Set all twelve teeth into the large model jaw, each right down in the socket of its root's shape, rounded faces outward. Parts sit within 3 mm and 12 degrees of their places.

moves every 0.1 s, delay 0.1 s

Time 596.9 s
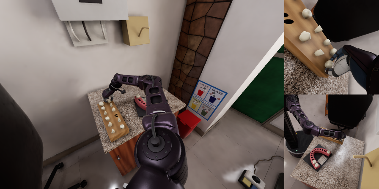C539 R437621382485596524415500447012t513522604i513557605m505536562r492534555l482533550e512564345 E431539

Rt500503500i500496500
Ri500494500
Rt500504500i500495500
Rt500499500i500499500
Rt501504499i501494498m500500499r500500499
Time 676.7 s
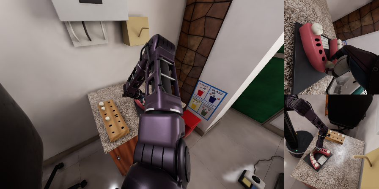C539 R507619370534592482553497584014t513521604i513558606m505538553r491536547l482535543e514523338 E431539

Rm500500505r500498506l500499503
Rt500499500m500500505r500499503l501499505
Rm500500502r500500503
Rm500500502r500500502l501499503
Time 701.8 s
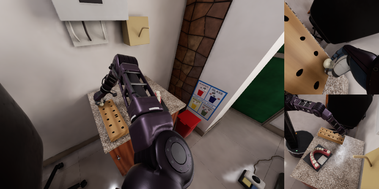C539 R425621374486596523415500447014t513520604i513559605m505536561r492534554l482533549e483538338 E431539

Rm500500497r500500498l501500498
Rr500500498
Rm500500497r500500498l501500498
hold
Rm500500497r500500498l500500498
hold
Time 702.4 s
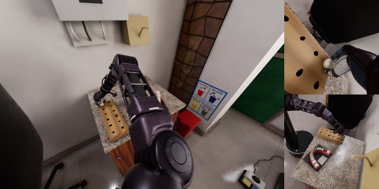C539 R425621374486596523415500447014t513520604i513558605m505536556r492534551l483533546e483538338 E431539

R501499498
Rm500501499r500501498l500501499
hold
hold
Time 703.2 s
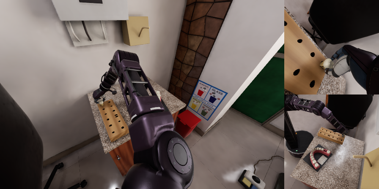C539 R425615374485596523415500447014t513521604i513558605m505537553r492535548l482534544e484534338 E431539

R512463501500517500500e523466493
R523467502500531500500
R532480503500542500500
R536491503500547500500
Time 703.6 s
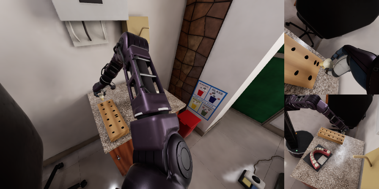C539 R431602375492596526404499473015t513521604i513558605m505538552r491535547l482535543e491521335 E431539

R537498505500549500500
R536500505500549499500
R536500505500549499500
R536500506500550499500e511496498
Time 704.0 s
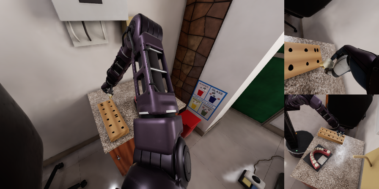C539 R446601377510596525408499539015t514521604i513558605m505538552r491535547l482535543e500511330 E431539

R536499506500549499500e518506506
R538500506500549499500e518512510
R538501506500549499500e509511508
R537500506500550499500
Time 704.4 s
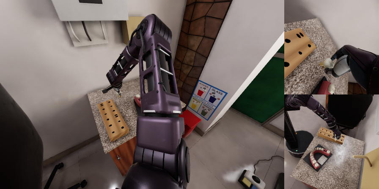C539 R462601380524596513453499588015t514521604i513558605m505538552r491535547l482535543e507512331 E431539

R537500506500550499500
R537500506500549499500
R538500507500550499500
R538500507500549500500e488508505
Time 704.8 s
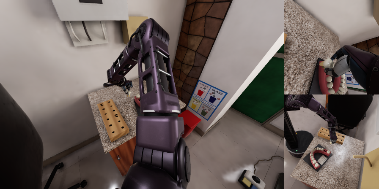C539 R477600382527596495520500598015t514521604i513558605m505538552r491535547l482535543e506514333 E431539

R537500507500549500500e488510505
R535500506500546499500e486511505
R528504505500537499500e486512505
R520506504500526500500e485510504
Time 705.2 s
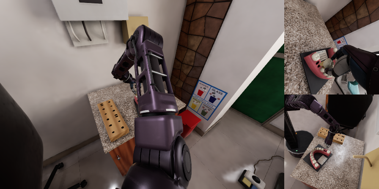C539 R491601384518596479575500566015t514521604i513558605m505538552r491535547l482535543e502517335 E431539

R510505502500514500500
R503501500
hold
hold
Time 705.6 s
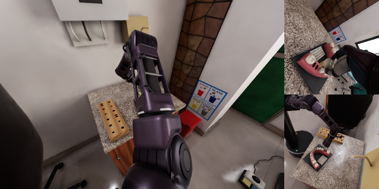C539 R495603385514596476586500551015t514521604i513558605m505538552r491535547l482535543e498520336 E431539

R501507498502500500500
R501515497504500501500
R501518497
R500516498
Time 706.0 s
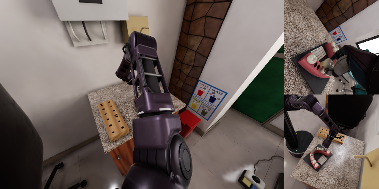C539 R495607384513597479586499551015t514521604i513558605m505538552r491535547l482535543e498520336 E431539

R500515499
R500514499
R500513499
R500511499501500501500
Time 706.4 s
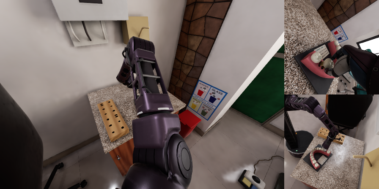C539 R495613384513597479586499551015t514521604i513558605m505538552r491535547l482535543e497524337 E431539

R500510499
R500509499
R500506499
R500504499t500509498i501491498r500501500
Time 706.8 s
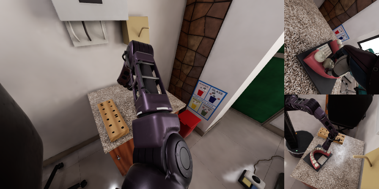C539 R495617384512597480586500551015t514521604i513558605m505538552r491535547l482535543e496527339 E431539

Rt500503500i500497500r500501500
Rt500499500i500501500r500499500
Rt500497500i500503500r500499500
Rt500497500i500504500
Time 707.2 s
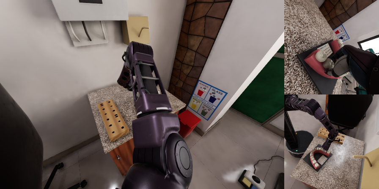C539 R495618384512597480586500551017t513519605i513559605m505538552r491535547l482535543e496528339 E431539

hold
Ri500501500
Rt500498500m500499504r500499503l500499501
Ri500501500m500498506l500498504
Rm500500506r500499506l500499503
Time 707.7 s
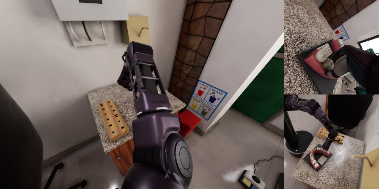C539 R495618384512597480586500551021t513517605i513562605m505538553r491535547l482535543e496528339 E431539

Rm500500505l501498503
Rt499499500m500500504l501499504
Rm500499503r500500503
Rr500500502
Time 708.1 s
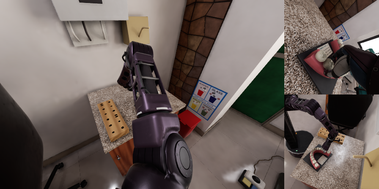C539 R495618384512597480586500551022t513515604i513563605m505537560r492534553l482533547e496528339 E431539

R500494499t500488500i500512500m500500501
R500483499m500500501e501490496
R501470499e504482493
R501459499500499500500e508476490
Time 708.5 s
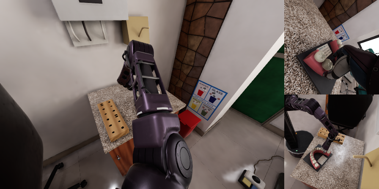C539 R495615384512597480586500551034t512507605i513572605m505537562r492534555l482532550e496526338 E431539

R505450501500497500500e514472487
R513444505500494500500e521469484
R526451511501488500500
R541467518502481501500
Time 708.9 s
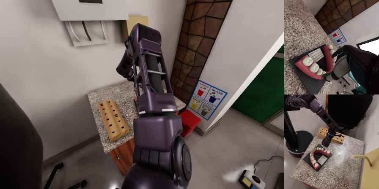C539 R498597385513597481584500555040t513503604i513575605m505536562r492534555l482532550e502514333 E431539

R552484522502476502500
R555494524502474502500
R548499520502477501500
R536501515502482501500
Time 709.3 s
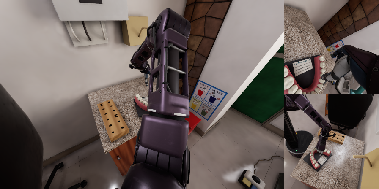C539 R516588394514598487564501577040t513503604i513575605m505536562r492534555l482532550e520509328 E431539

R522500510502488501500
R510500504e506501499
hold
hold
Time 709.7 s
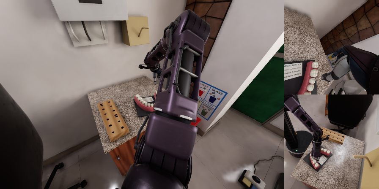C539 R527588399515599492549500587040t513503604i513575605m505536562r492534555l482532550e529509327 E431539

hold
hold
hold
R499499500
R498499500
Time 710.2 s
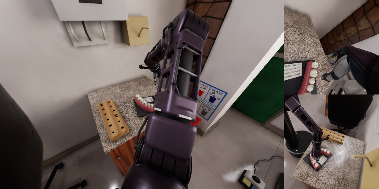C539 R527588399515599492549500587040t513503604i513575605m505536562r492534555l482532550e528509327 E431539

hold
hold
hold
hold
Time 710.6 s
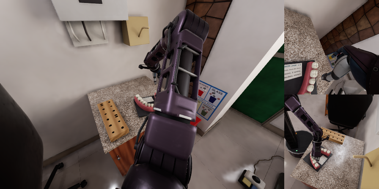C539 R527588399515599492549500587040t513503604i513575605m505536562r492534555l482532550e528509327 E431539

hold
hold
hold
hold
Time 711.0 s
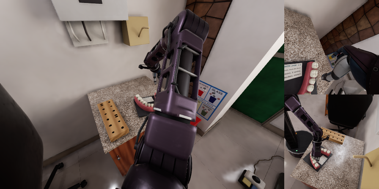C539 R527588399515599492549500587040t513503604i513575605m505536562r492534555l482532550e528509327 E431539

done
